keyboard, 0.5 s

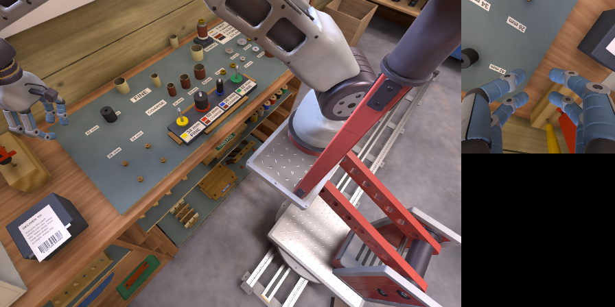R -457 447 331, -9 99 -10, -17 -11 -98, 30, tips 19 -23 146, 18 22 145, -18 22 145, -18 -22 145. Base. Camera 1444, 1 87 49, 100 -1 0

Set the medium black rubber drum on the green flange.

> d25 f49 w106 i4 q18 l2 z4 thumb 0 -1 1 index 0 4 1 middle 0 3 1 ring 0 -5 1
